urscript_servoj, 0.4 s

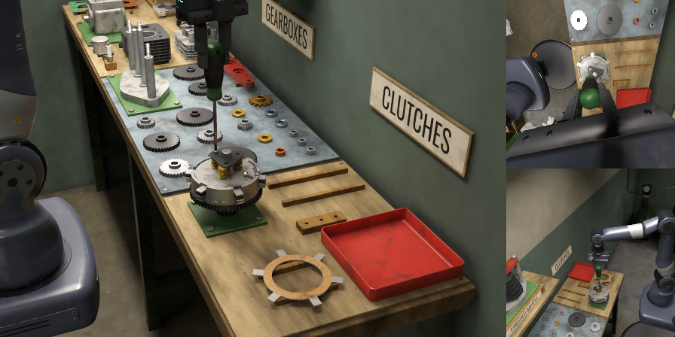R joints -18 15 83 0 83 -83, 432 122 306, -1 -1 -100, 98 20 -1, 31. Torso joints 478. Base. Camera 83 -880 715, 33 79 -51, 92 -39 0
servoj([-0.3178, 0.2604, 1.4448, -0.0045, 1.4473, -1.4497])
rq_move(183)
set_torso([0.478])
set_base([0.000, 0.000, 0.0000])

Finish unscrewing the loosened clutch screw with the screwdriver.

servoj([-0.3213, 0.2570, 1.4526, -0.0072, 1.4425, -1.8439])
rq_move(206)
set_base([0.000, 0.000, -0.0001])
